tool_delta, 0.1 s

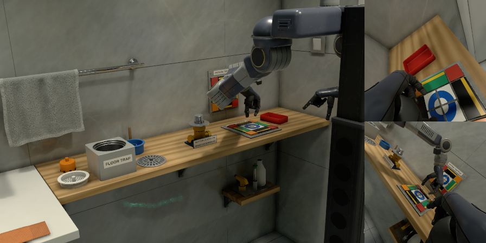R 563 463 1610, -33 93 17, -82 -38 43, 63, tips 15 -6 125, 15 100 125, 6 44 75, -10 41 66, -21 39 60. L 310 505 1769, -10 99 -9, -74 -14 -66, 30, tips 15 -16 124, 15 -77 125, 7 -44 70, -10 -41 61, -22 -39 55. Base. Camera 1400, -1 29 96, 100 5 0

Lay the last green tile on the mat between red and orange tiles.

R500500500500500500499t500500500i500499500m500500500r500500500l500500500 L486557487506502483501t500500500i500500500m500500503r500500504l500500503 B500500500
